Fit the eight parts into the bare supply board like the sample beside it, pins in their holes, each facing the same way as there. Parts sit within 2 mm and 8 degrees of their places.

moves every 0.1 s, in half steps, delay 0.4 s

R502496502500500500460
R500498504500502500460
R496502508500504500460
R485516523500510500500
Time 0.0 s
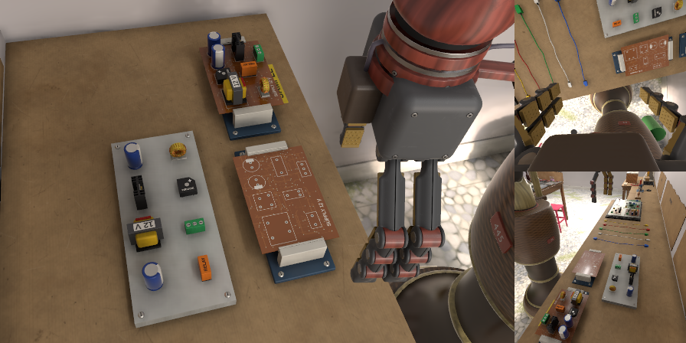C553 R529595314501600500495500600132e611464338

R470530540500518500500
R453546558500526502500
R440558571500532502500
R434566577500536502460
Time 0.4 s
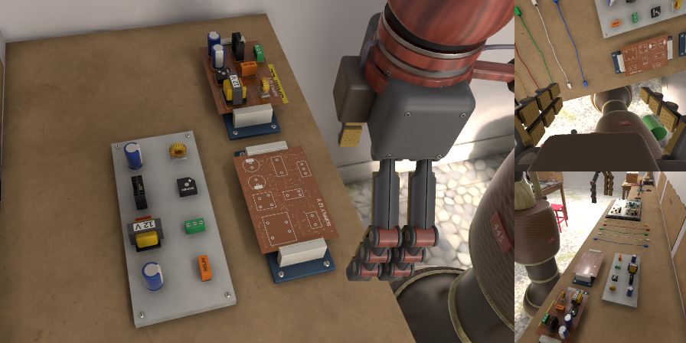C553 R528596314501600500497500600132e610464338

R432566580500536502460
R434566581502536502460
R434566581502538504460
R434566579502538504460
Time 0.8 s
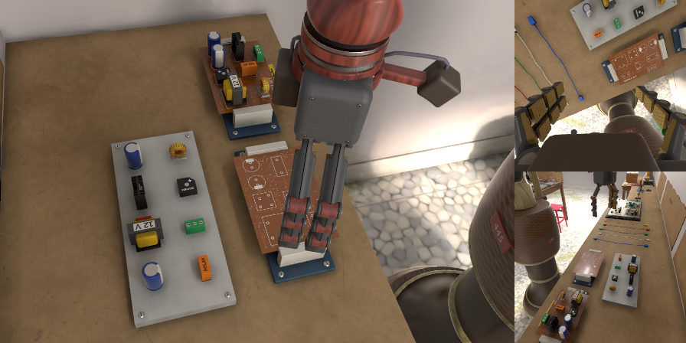C553 R517608327501600500518500598118e599469340

R434564579502538502460
R438558573502534502464
R449550561502528504500
R466534542502520504500
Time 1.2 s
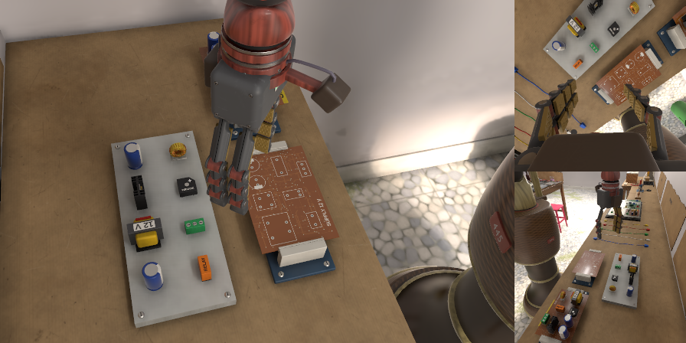C553 R502623344501600499545500590081e582480346

R483516523500512502500
R493502510
hold
hold
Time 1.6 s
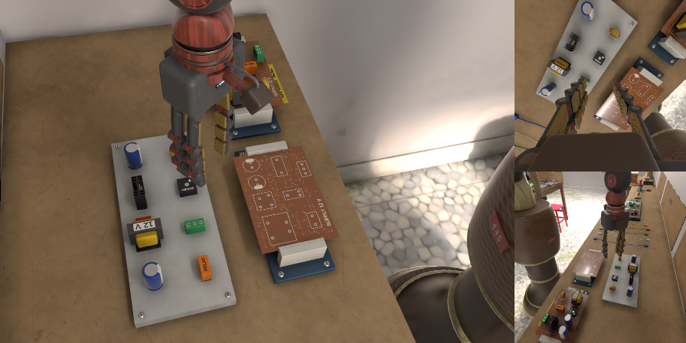C553 R489636358501600500564500577044e568492353

hold
hold
hold
R502494500
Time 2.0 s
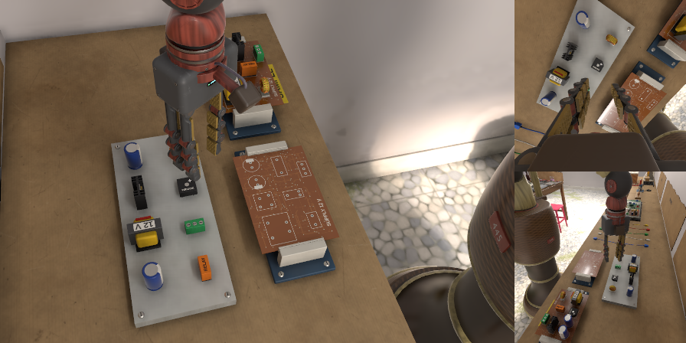C553 R488637360501600499567500574040e565495355

hold
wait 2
R500500502500506500500
R498506504500514500500
R491520510500534500500
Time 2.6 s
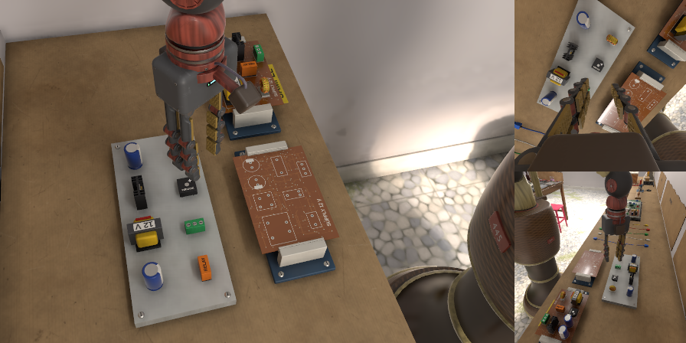C553 R488637360500600500567500575040e565495355

R483536515500552502500
R479552519500560502500
R481558517500558500500
R487554511500542500500
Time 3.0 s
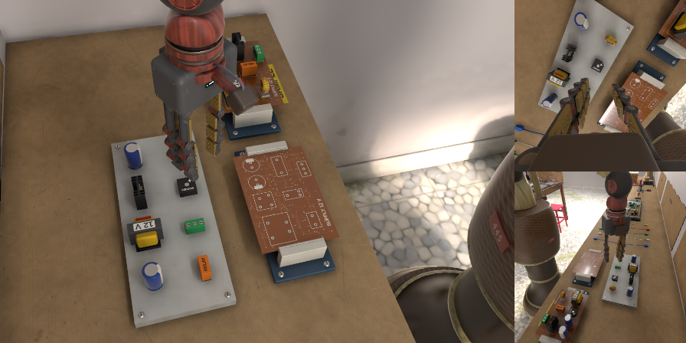C553 R487638360500600500570500571040e565495355

R494544506500524502500
R500526502
R504510502
hold
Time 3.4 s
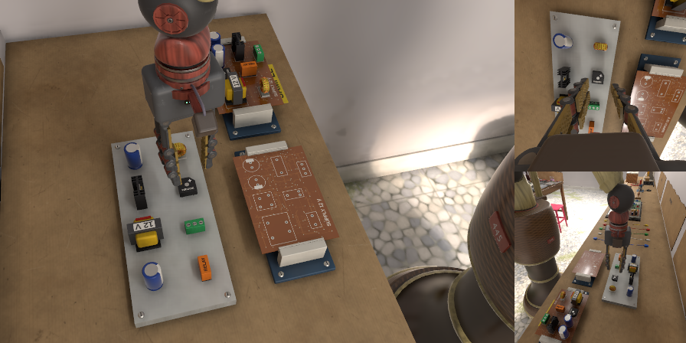C553 R483648364501600500593499537040e558504357

R502498500
hold
hold
R502508498
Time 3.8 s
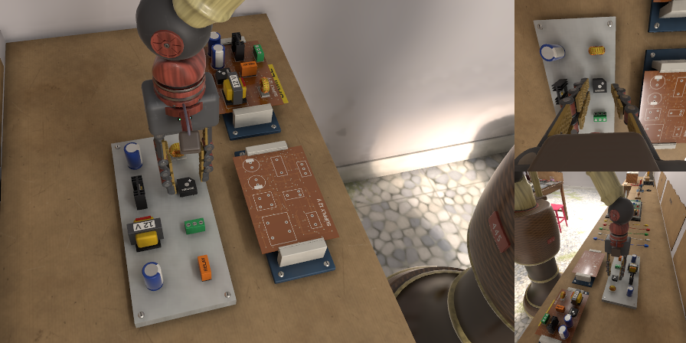C553 R482656364500600500596500527040e555509357

R502518498500500500480
R502522500
R500516500
R500508500
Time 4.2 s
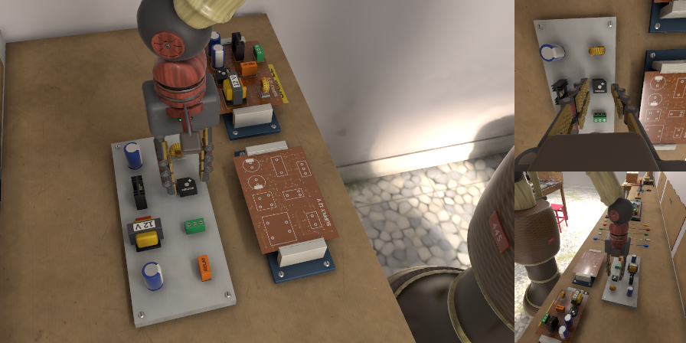C553 R482656364500600500596500527040e555509357

hold
hold
hold
hold
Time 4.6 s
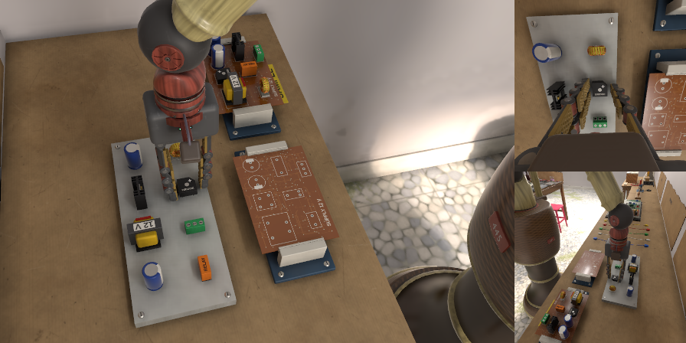C553 R482660364500600500596500527035e554512357

R502484500500500500504
R502472500
R506446500500496502500
R512426499500488502500
R526436493500468500500
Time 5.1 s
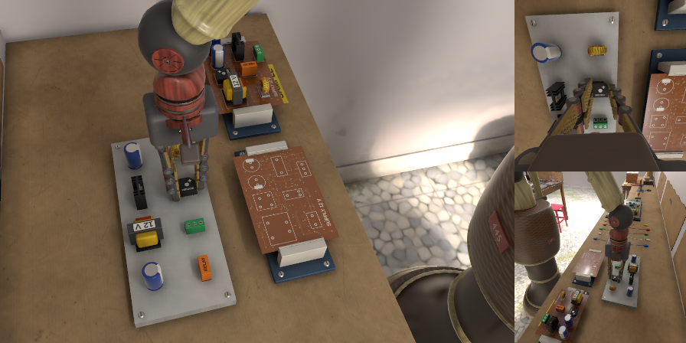C553 R482661364500600500596500527027e553512357

R535476490500454496500
R522500493500468496500
hold
hold
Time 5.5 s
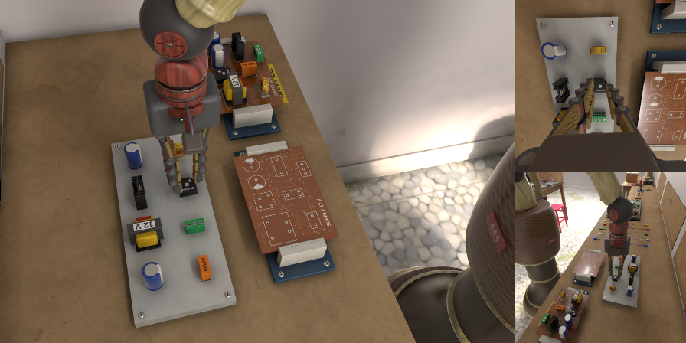C553 R482653364499600500595501531021e558506357

hold
hold
R494500502500512500519
R484506505500526500500
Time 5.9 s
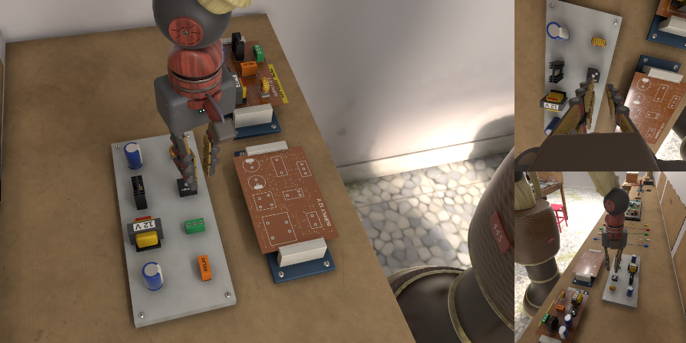C553 R487650363500600500586500550021e560503356

R480512507500530500500
R482516507500530500500
R488522503500522500500
R494526502500510502500
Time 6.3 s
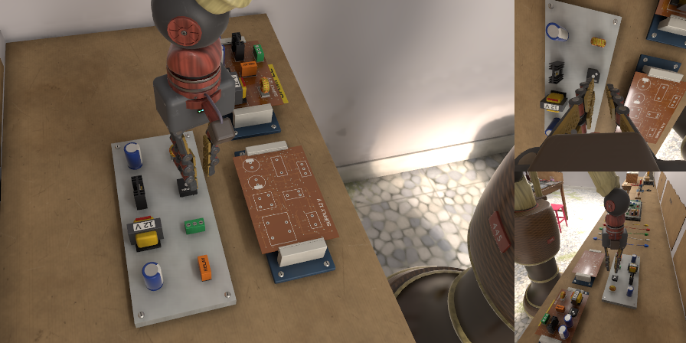C553 R486650363500600500588500547021e559503356

R500528500500504502500
R502526500
R502518500
R502510500
